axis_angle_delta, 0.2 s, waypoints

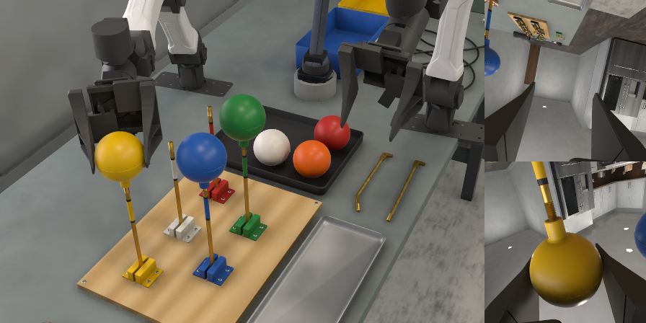R 694 -90 259, 88 48 -1, -48 88 1, 75. L 501 232 268, 91 -13 -40, 14 99 -1, 75. Camera 1339 393 842, -73 -32 -60, -37 93 -4

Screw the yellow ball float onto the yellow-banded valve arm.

right position: 1.3 0.6 0.1; rotation: -0.01 -0.27 -0.96 0.2; gripper: 7.4
left position: 0.0 0.0 0.0; rotation: 0.02 0.86 -0.51 0.1; gripper: 7.5
